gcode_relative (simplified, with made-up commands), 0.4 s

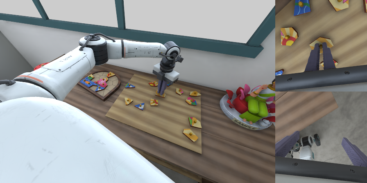R 321 -365 184, 0 0 -100, -42 -91 0, 128. L 559 176 40, 0 0 -100, -24 -97 0, 10. Base. Head 36 47. Camera 135 46 495, 55 40 -73, 58 -81 0

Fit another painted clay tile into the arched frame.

T2 G91 G1 X-2.5 Y18.0 Z27.4 A0.3 B0.1 C-9.0 S6.4
